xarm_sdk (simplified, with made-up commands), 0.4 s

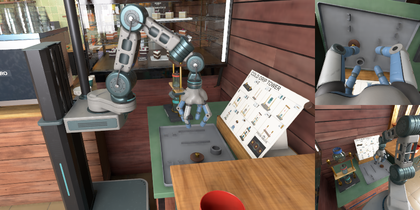R 487 -174 162, -1 1 -100, 61 79 0, 67, tips 0 -43 158, 43 0 158, 0 43 157, -43 0 158. Camera 300 -1021 625, 3 91 -41, 100 -6 -4
arm.set_servo_cartesian([487.1, -174.3, 161.9, 179.9, -0.5, 142.5])
arm.set_gripper_position(354)
arm.move_thumb(0.0, -42.8, 157.5)
arm.move_index(43.0, 0.0, 157.6)
arm.move_middle(0.0, 42.9, 157.3)
arm.move_ring(-43.2, 0.0, 157.7)

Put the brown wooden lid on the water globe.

arm.set_servo_cartesian([493.3, -233.9, 84.3, 179.9, 0.1, 142.4])
arm.move_thumb(0.0, -42.6, 157.5)
arm.move_index(42.8, 0.0, 157.5)
arm.move_middle(0.0, 43.0, 157.2)
arm.move_ring(-43.9, 0.0, 157.7)
